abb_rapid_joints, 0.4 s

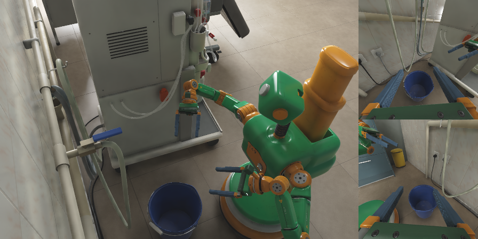R joints -11 61 46 107 -56 87 -37, 334 -236 529, 44 80 -41, 83 -54 -16, 80. L joints 70 54 -22 143 85 -80 -134, 351 57 605, 62 -64 -46, -66 -74 13, 80. Torso joints 243. Camera 714 539 1606, -27 -60 -75, -92 40 1
T_ROB_R: MoveAbsJ [-10.9,61.4,45.8,106.7,-56.0,87.3,-37.3], vmax, fine, tool0;
T_ROB_R: g_MoveTo 80.0;
T_ROB_L: MoveAbsJ [69.5,53.8,-22.2,142.8,84.6,-80.4,-134.4], vmax, fine, tool0;
T_ROB_L: g_MoveTo 80.0;
Set_torso [242.9];

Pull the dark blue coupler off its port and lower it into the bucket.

T_ROB_R: MoveAbsJ [2.5,61.2,30.3,106.6,-54.0,63.7,-37.0], vmax, fine, tool0;
T_ROB_R: g_MoveTo 76.0;
